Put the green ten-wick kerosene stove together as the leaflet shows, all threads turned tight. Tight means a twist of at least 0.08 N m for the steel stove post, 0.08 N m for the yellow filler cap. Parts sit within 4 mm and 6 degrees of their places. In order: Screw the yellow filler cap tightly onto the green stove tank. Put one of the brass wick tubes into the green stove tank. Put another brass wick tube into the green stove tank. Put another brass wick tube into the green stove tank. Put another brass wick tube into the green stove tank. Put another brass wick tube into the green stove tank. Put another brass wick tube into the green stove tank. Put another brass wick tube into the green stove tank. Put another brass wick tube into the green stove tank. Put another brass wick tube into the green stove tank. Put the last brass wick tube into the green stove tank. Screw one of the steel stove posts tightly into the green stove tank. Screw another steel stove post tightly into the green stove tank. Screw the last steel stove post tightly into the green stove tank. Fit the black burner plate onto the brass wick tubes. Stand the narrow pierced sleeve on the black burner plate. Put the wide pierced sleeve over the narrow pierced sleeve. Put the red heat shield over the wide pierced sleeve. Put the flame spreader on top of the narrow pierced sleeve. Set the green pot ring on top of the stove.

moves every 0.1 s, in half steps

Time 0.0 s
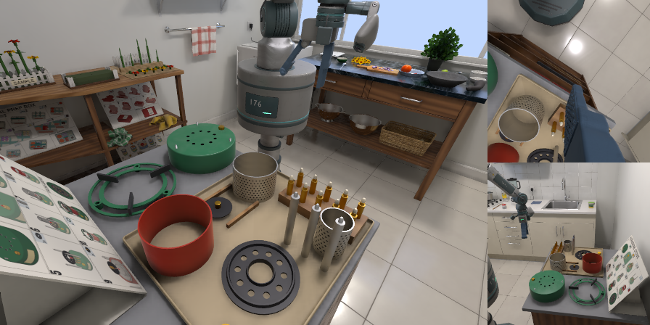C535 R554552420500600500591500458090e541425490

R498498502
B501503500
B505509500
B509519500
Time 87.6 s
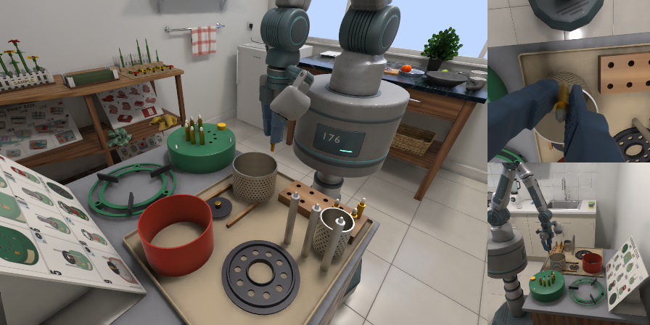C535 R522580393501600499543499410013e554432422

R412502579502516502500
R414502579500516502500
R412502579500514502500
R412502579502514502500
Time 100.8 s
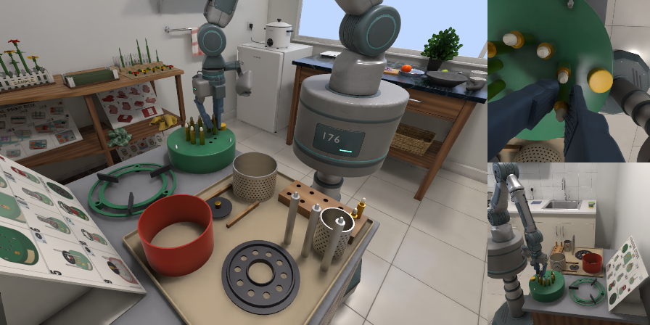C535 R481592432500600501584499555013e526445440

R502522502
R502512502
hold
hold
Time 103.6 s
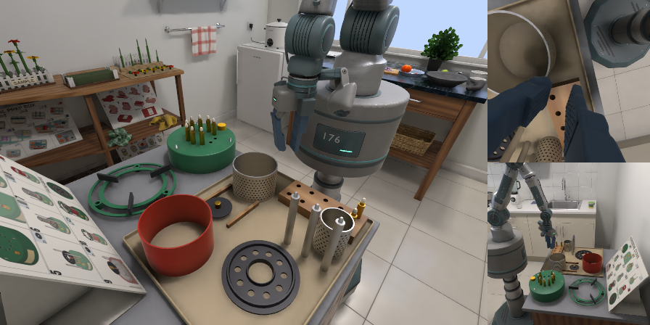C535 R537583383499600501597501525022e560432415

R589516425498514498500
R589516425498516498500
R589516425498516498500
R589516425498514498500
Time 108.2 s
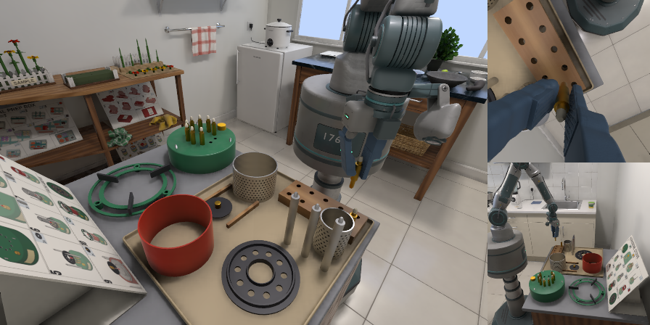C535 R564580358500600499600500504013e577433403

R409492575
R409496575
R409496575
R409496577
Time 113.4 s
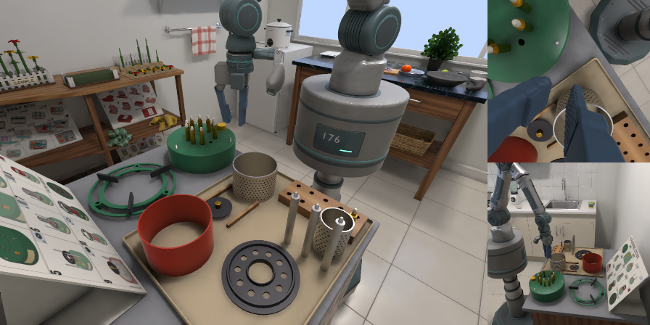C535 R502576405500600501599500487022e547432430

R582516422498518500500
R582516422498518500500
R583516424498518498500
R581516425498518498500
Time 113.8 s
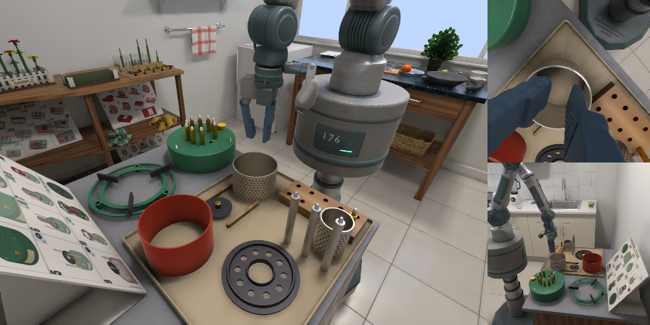C535 R518580389499600501597501474022e553432420

R583516424498518498500
R582516422498518498500
R582516422498520498500
R580516423498520498500
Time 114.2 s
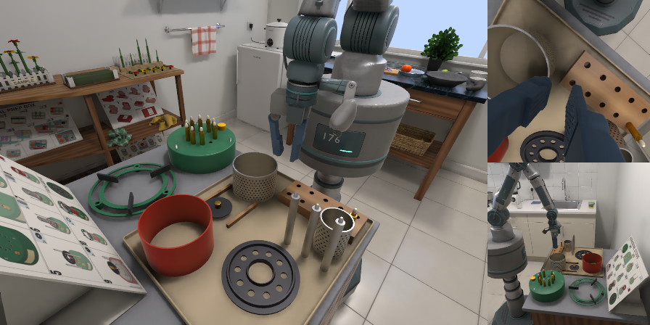C535 R533583375499600501593501463022e560434410

R582516422498518498500
R582516422498518498500
R580516423498518498500
R580516423498518498500
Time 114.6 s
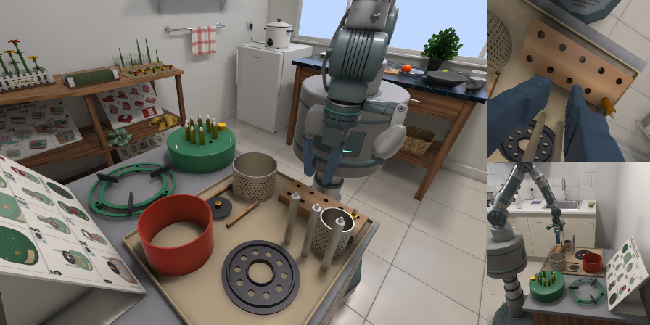C535 R549586359499600500587501451022e568438399

R579518425498518498500
R575516428498518498500
R560512443500514498500
R540508463500508498500
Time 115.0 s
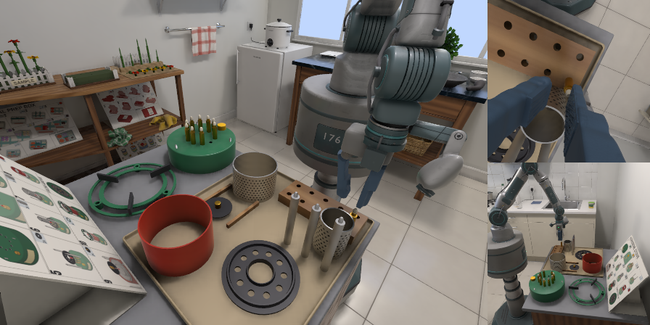C535 R565590344499600501580501441022e576442390

R519504484498504498500
hold
hold
hold
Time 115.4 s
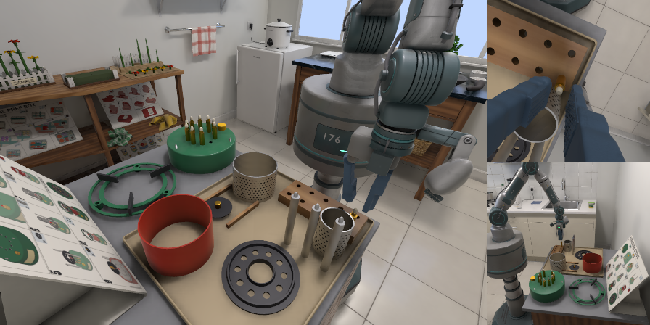C535 R566590342500600500580500440022e577443388

R500510502
R500524502
R498540502
R498548502
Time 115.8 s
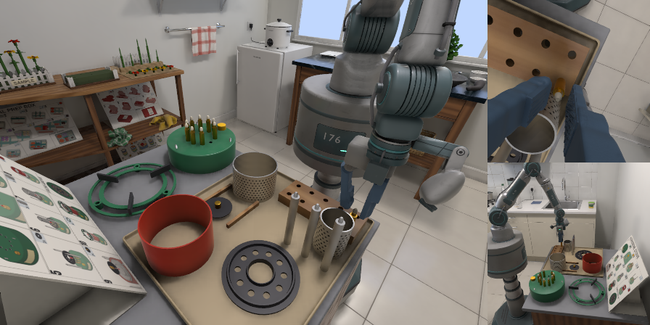C535 R566595342500600500580500440022e576446385

R499548504
R501540504
R497526505
R495512507
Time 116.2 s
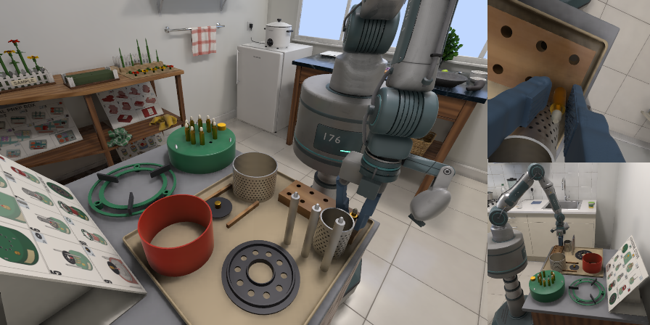C535 R566604343500600500580500440022e575452380

hold
R499500504
hold
R500498502500500500486
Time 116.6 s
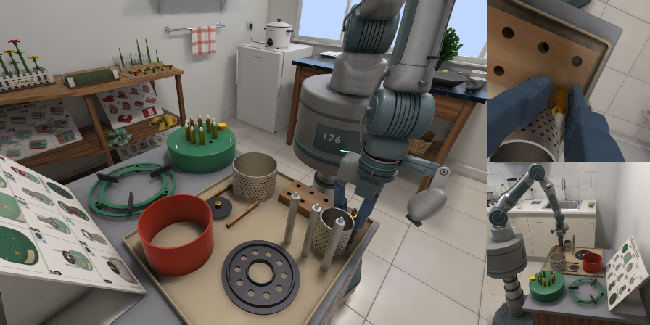C535 R565605343500600500580500440022e574453379

hold
hold
hold
hold
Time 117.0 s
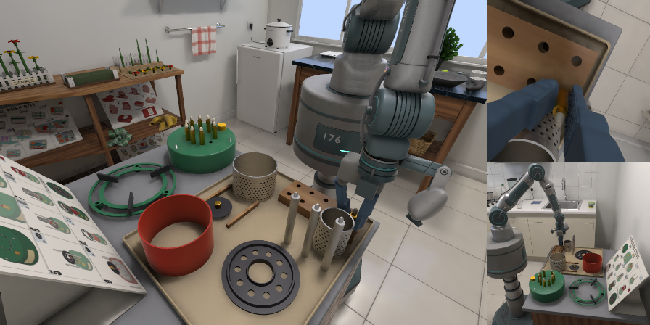C535 R566605343500600500580500440013e574453379

hold
R500488502
R500470502
R500442502
R498412502
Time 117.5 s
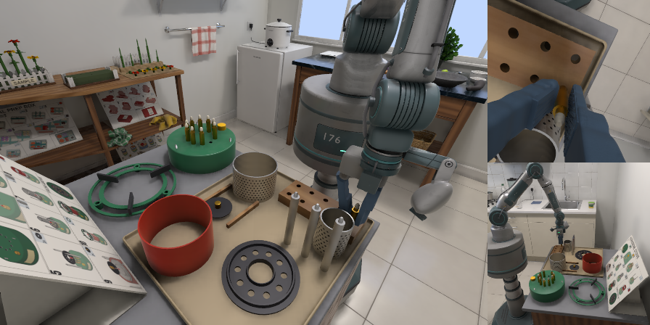C535 R566599343500600500580500440013e575449383

R488400511
R467408529
R443434550
R424462568502498500500
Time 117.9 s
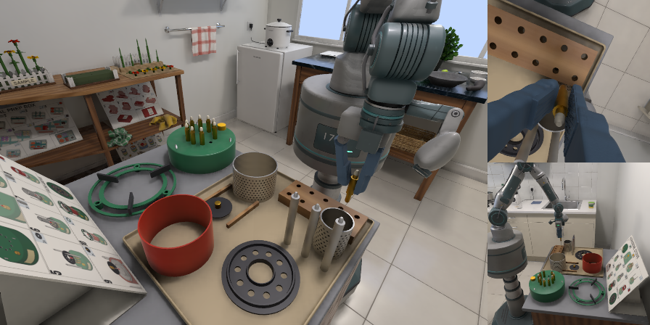C535 R560581348500600499580499440013e575437398

R415484576
R413494577
R413496577
R414496579500498502500
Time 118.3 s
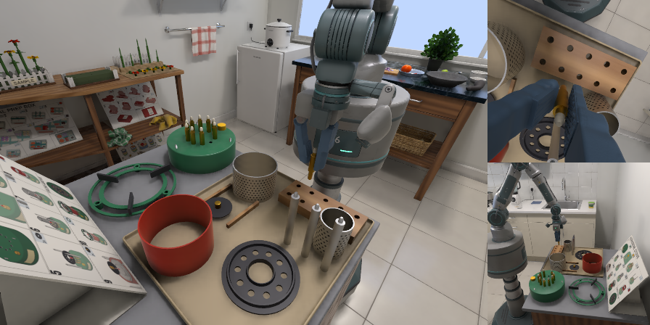C535 R542579363501600499580499441013e566434407

R414498579
R414498579502498502500
R416498578
R416498578
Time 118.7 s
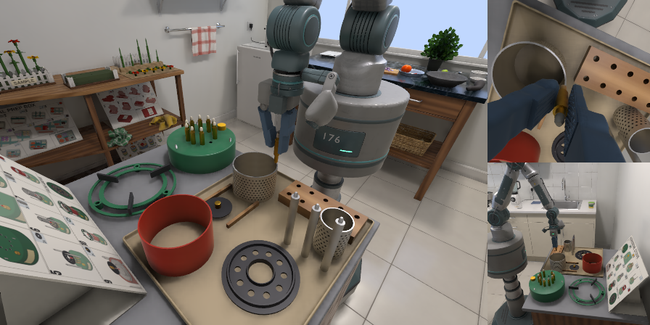C535 R524579379501600499581499442013e557433415

R415498576500498502500
R413498577
R413496577503498504500
R414498579
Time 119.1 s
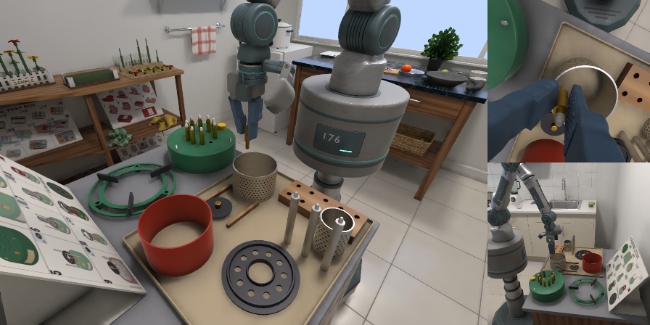C535 R506579394501600499582499443013e548434423

R416498578502498502500
R415498576
R417504574
R420516571502498502500
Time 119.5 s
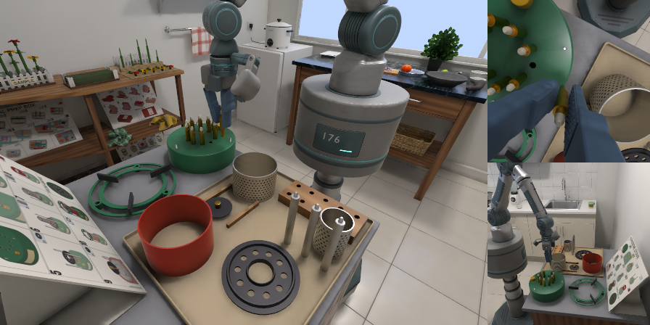C535 R488579410501600499582499443013e539437431

R438526557
R466536533
R490532512
R498516502
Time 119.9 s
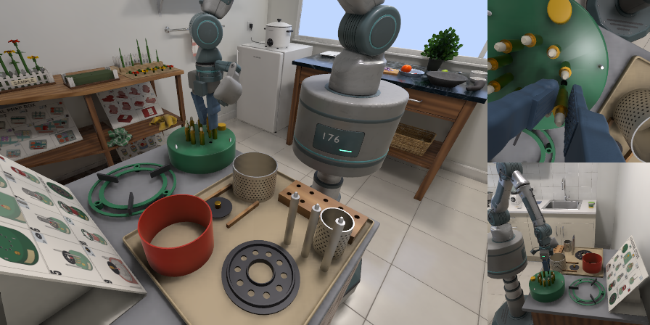C535 R480585418501600500583499444013e530442434

hold
hold
hold
hold
R504498499
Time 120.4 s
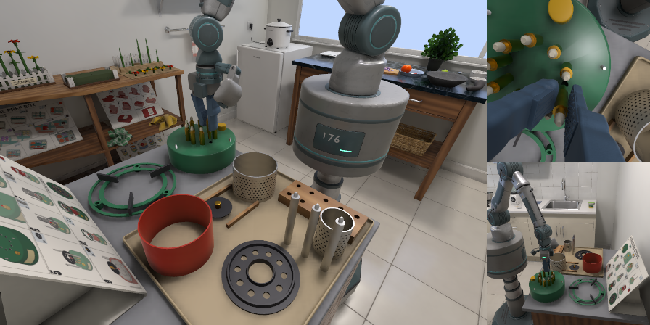C535 R479586418500600500583500444013e530443434

hold
hold
hold
R504506499
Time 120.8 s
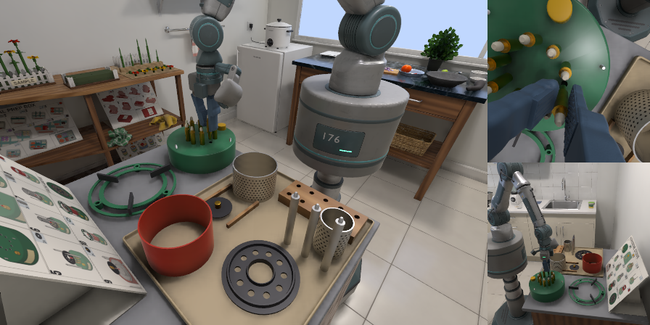C535 R480586418500600500583500444013e530443434

R504516499
R504524501
R502524502
R502528502
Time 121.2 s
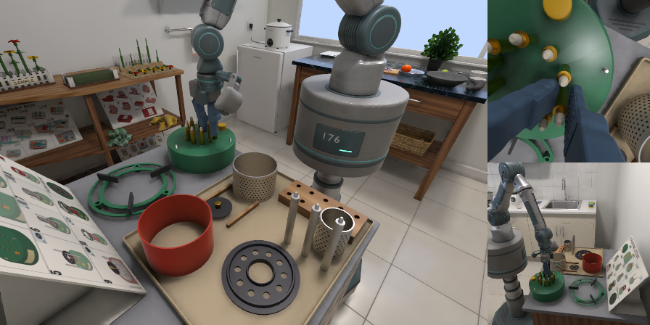C535 R480591417501600500583500444013e527445433

R502530502
R502520500
hold
hold
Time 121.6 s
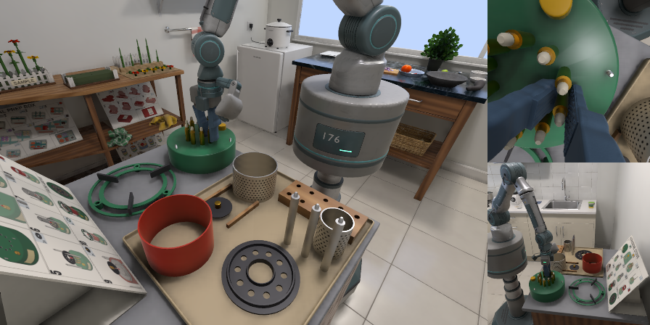C535 R480595417500600500583500444013e525448432

R502500500498500500510
R502500500498500500508
R504498501500500500500
hold
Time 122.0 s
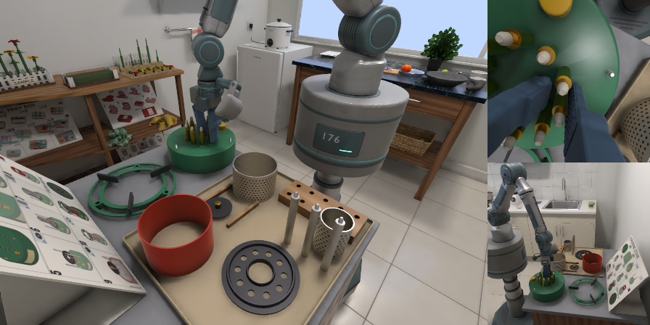C535 R480595417500600500583500444022e524448432

R504490501
R504480499
R504468499
R504458499
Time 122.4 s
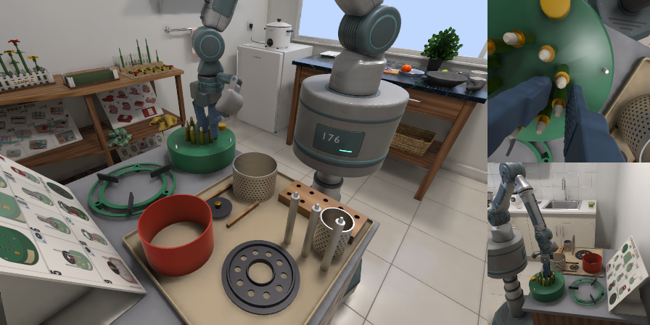C535 R480591417500600500583500444022e527446432

R502440500
R502416500500498500500
R513412483500488500500
R534432454500470500500
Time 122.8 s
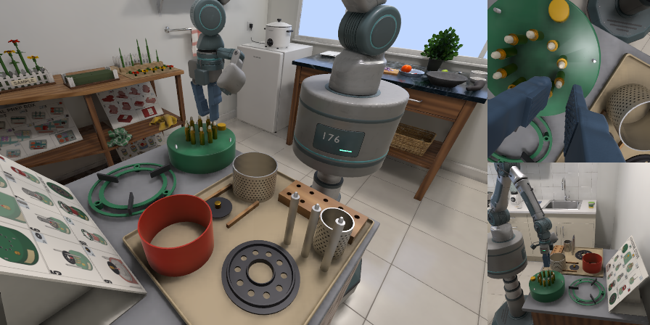C535 R482575415500600500586500449022e536438435

R547464431500456500503
R554486422500450500500
R554498422500450498500
R554502422500450498500
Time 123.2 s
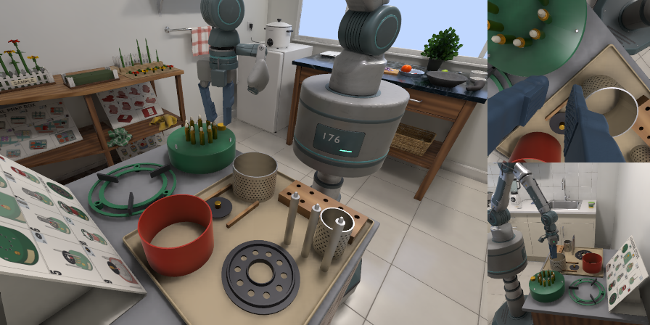C535 R492573399500600500598500481025e544434428

R554502422500450500500
R554502422498448500500
R554502422498448498500
R554502422498450498500
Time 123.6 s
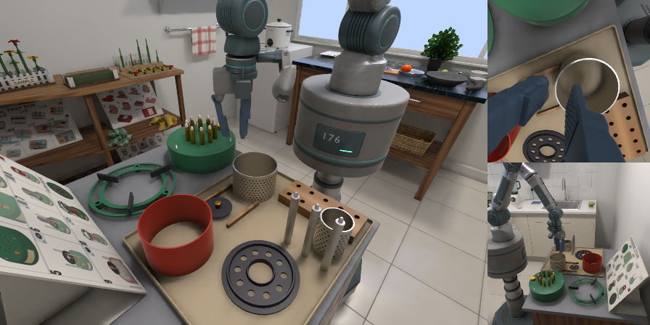C535 R503574382500600500598500518025e549435420

R554502422500450498500
R554502422500450500500
R554502422498450500500
R554502422498450498500
